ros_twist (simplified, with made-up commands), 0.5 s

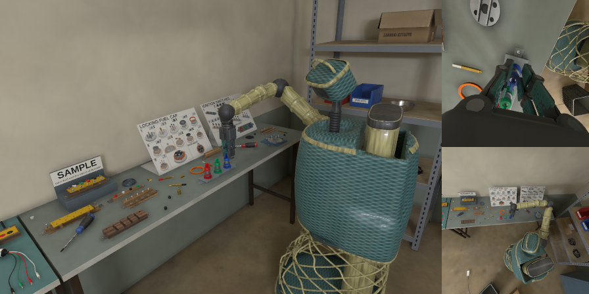R 585 -12 90, -1 -1 -100, -97 23 0, 20. Base. Camera -155 1228 735, 49 -78 -39, -85 -52 -6

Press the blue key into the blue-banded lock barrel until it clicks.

twist: {linear: {x: -0.001, y: 0.000, z: 0.034}, angular: {x: 0.00, y: 0.00, z: 0.00}}
gripper: {position: 0.020}
cmd_vel: {linear: {x: 0.000, y: 0.000}, angular: {z: 0.000}}
